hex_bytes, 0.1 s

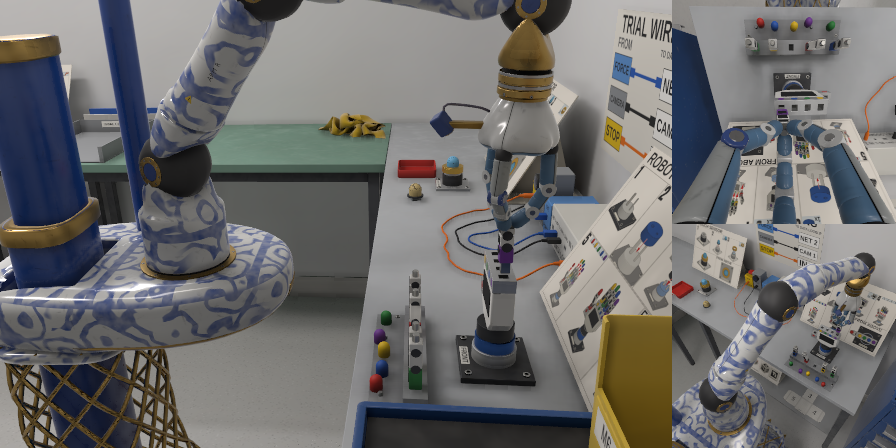R 205 270 691, -3 100 5, 61 -2 79, 6, tips 0 -11 147, 10 7 148, -9 6 147. Base. Camera 1311, -1 37 93, 100 4 0

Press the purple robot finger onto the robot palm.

7FD7FC8187FA80C7FEFFF800800800800800800800800800800800800
